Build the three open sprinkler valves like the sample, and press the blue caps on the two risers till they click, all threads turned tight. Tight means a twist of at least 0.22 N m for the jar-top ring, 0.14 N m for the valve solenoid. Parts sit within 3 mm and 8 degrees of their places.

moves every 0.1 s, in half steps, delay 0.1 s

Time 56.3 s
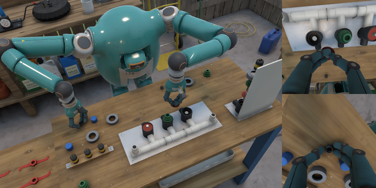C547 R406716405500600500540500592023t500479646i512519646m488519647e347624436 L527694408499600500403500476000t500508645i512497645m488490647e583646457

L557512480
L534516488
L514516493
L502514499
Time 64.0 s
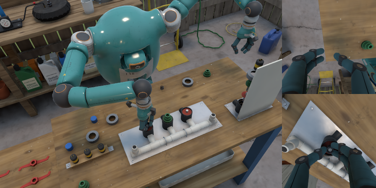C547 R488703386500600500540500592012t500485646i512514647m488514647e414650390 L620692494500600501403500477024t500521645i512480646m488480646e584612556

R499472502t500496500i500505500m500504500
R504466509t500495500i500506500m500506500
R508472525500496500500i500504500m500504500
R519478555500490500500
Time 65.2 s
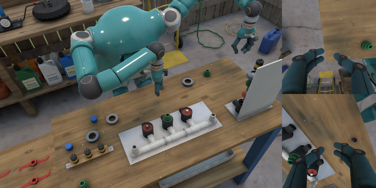C547 R506695437500600499509501600023t500479646i512520646m488520647e445645395 L620692494500600501403500477024t500521645i512480646m488480646e584611556

R536530607502476499500
R527548579502478499500
R519558553500482500500
R510552525500486500500
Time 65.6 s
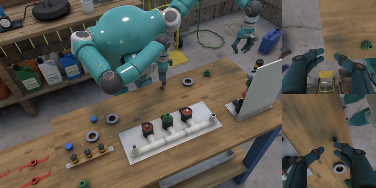C547 R512704455500600499493501600023t500479646i512520647m488520647e460650402 L620692494500600501403500477024t500521645i512480646m488480646e584612556

R504538509
R499520502502496499500
R500508500
R500502500500500500500
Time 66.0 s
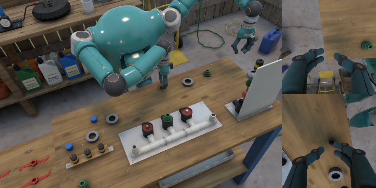C547 R512710457500600500489500599023t500479646i512520647m488520647e460654403 L620692494500600501403500477024t500521645i512480646m488480646e584611556

R500502500
hold
hold
hold
R488502505i500499500m500499500
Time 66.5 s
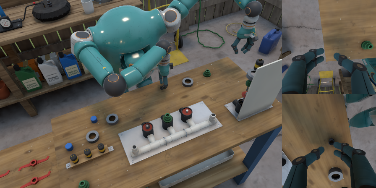C547 R512710457500600500489500599023t500479646i512520647m488520647e460654403 L620692494500600501403500477024t500521645i512480646m488480646e584611556

R479504511
R483512508
R495520503
R500524500
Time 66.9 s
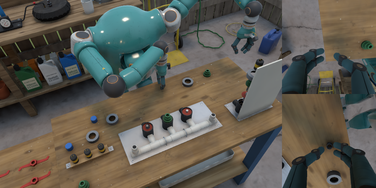C547 R509712458500600500489500599023t500479646i512519646m488519647e459655403 L620692494500600501403500477024t500521645i512480646m488480646e584611556

R500522500
R500516500
R500512500
hold
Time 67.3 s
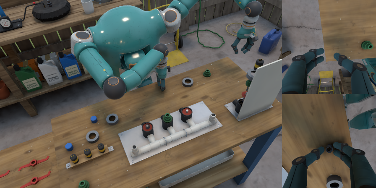C547 R509716458500600500489500599023t500479646i512519646m488519647e459658403 L620692494500600501403500477024t500521645i512480646m488480646e584611556

hold
hold
Rt500506500i500495500m500495500
R500502500
Rt500506500m500495500
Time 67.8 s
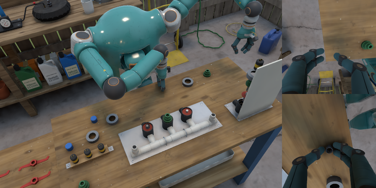C547 R509717458500600500489500599016t500483646i512516647m488516647e459658403 L620692494500600501403500477024t500521645i512480646m488480646e584611556

R500498500t500506500i500495500m500494500
R502482499t500501500i500495500m500497500
R503462497i500495500m500499499
R505430487t500504498i500499499m500497498
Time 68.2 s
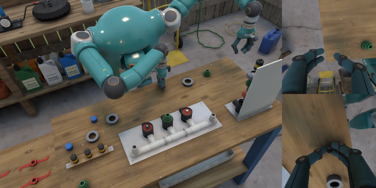C547 R510713458500600500489500599011t500485646i512512647m488514647e459656403 L620692494500600501403500477024t500521645i512480646m488480646e584611556

R511406474t500509497i500498499m500494498
R524408448t500512496i500496498m500492498
R536428425t500511496i500494498
R549456399i500493497m500490497
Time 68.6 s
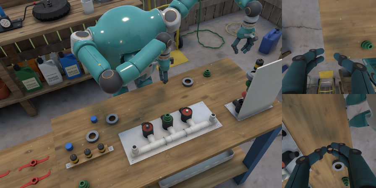C547 R515694447500600500489500599009t500488646i512513647m488514647e457645401 L620692494500600501403500477024t500521645i512480646m488480646e584611556

R558480383m500489496e489482495
R562494376
R561500377m500490496
R554506390
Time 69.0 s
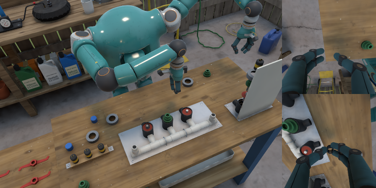C547 R527691421500600501489499599008t500488646i512512646m488514647e456643401 L620692494500600501403500477024t500521645i512480646m488480646e584611556

R548510405
R534514434
R520518462
R510518484 L500500500
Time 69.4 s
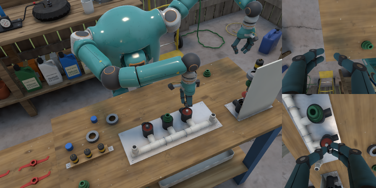C547 R535694406500600501489499599008t500488646i512512646m488514647e461644403 L620692494500600501403500477024t500521645i512480646m488480646e584611556

R503518495
R500512500498500499500
R499508502
hold
